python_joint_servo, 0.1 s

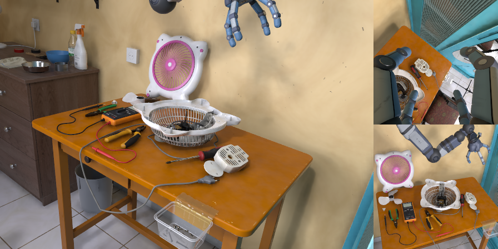R joints 1 30 103 1 -105 96, 541 -9 1239, 49 0 -87, -13 -99 -7, 131, tips 0 -74 146, 74 0 147, 0 73 147, -74 0 147. Torso joints 646. Base. Camera 881 -819 1310, -50 77 -39, 81 58 10
arm.servo_j([0.017, 0.532, 1.803, 0.018, -1.824, 1.684])
arm.gripper.move(0.131)
arm.move_thumb(0.000, -0.074, 0.146)
arm.move_index(0.074, 0.000, 0.147)
arm.move_middle(0.000, 0.073, 0.147)
arm.move_ring(-0.074, 0.000, 0.147)
torso.move(0.646)
base.move(0.000, 0.000, 0.000)

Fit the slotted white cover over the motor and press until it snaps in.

arm.servo_j([0.017, 0.534, 1.805, 0.017, -1.829, 1.684])
arm.move_middle(0.000, 0.074, 0.147)
arm.move_ring(-0.074, 0.000, 0.146)
torso.move(0.622)
